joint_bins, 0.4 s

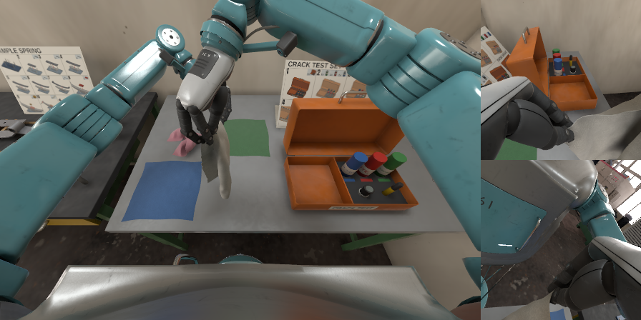R joints 99 8 -75 83 133 -87 -61, 334 60 1179, -12 6 -99, -79 61 13, 0, tips 11 41 124, 19 48 125, 4 51 126. L joints 81 14 -57 50 110 -98 -25, 491 59 1087, -63 -9 -77, -23 97 7, 0, tips 14 -41 125, 21 -50 125, 5 -47 125. Torso joints 353. Base. Head 0 54. Camera 126 0 1399, 58 0 -81, 0 -100 0

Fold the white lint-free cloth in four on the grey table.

126 123 122 135 117 140 136 0 128 128 128 128 128 128 128 128 128 133 144 122 159 123 140 113 0 128 128 128 128 128 128 128 128 128 127 128 128 128 128 128
